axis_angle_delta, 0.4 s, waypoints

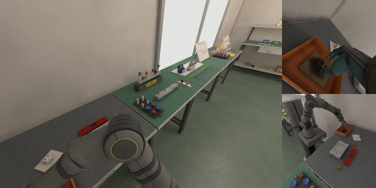R 333 360 50, 0 0 -100, 98 21 0, 40, tips 13 13 104, 18 66 105, 3 66 106. Base. Camera 13 112 625, 69 -44 -58, -54 -84 0

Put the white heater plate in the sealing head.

position: 8.4 0.4 5.3; rotation: -0.01 0.00 1.00 16.0; gripper: 4.2; thumb: 0.0 -0.1 0.0; index: 0.0 0.1 0.0; middle: 0.0 0.1 0.0
base: 0.0 0.0 0.0
